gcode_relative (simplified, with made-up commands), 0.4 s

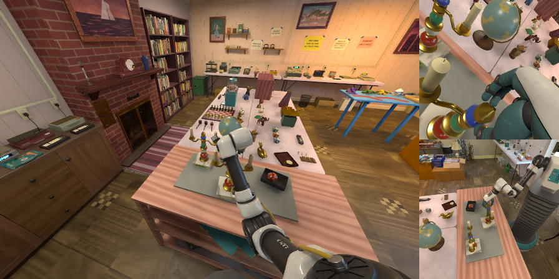R 519 -349 1063, 0 0 -100, 85 -52 0, 35, tips 15 21 124, 24 72 125, 6 71 125, -10 40 63, -22 40 58. Base. Camera 74 -37 1556, 75 -31 -58, -38 -93 0

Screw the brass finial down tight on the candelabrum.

G91 G1 X0.6 Y0.7 Z-0.3 A0.0 B0.1 C42.9 S34.3
M100 (thumb) 0.4 1.1 0.3
M100 (ring) 0.5 -0.2 1.8
M100 (little) 0.5 -0.9 1.2
